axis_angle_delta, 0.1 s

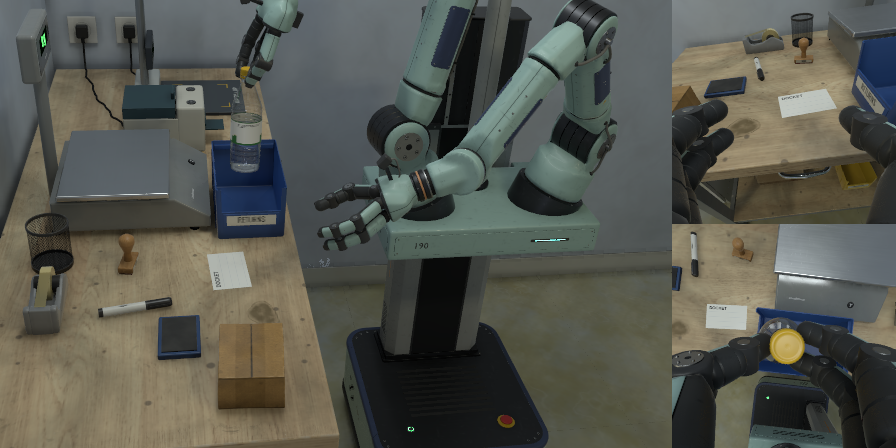R 115 -563 351, 4 -39 -92, -100 -6 -1, 16, tips 0 -21 176, 15 21 178, -15 16 177. L 355 -431 146, -4 -92 -39, -100 6 -4, 105, tips 0 65 176, 15 -63 178, -15 -63 178. Camera 1678 -685 965, -84 17 -52, 16 98 6

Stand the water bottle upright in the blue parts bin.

right position: -3.3 -0.2 0.0; rotation: 0.27 0.37 -0.89 1.9; gripper: 0.1; thumb: 0.0 1.7 -0.7; index: 0.0 -1.5 -0.6; middle: 0.0 -1.1 -0.5
left position: 0.0 0.0 0.0; gripper: 10.5; thumb: 0.0 0.0 0.0; index: 0.0 0.0 0.0; middle: 0.0 -0.1 0.0
